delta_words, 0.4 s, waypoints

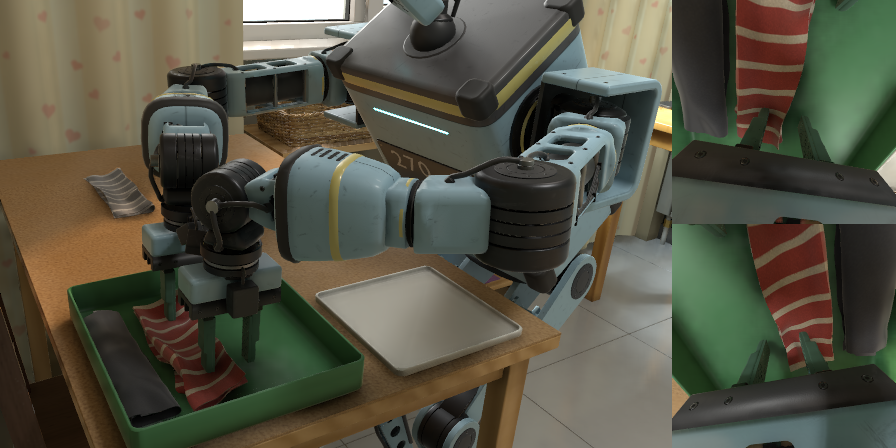R -178 479 797, -3 100 -3, -86 -4 -51, 42. L -108 478 686, -3 100 -2, 85 4 52, 42. Base. Camera 506, 2 40 92, 100 -5 0

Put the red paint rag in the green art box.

R right 6 away 3 tipaway 0 open 8 L right 7 away 4 tipaway 0 open 8 B500500500
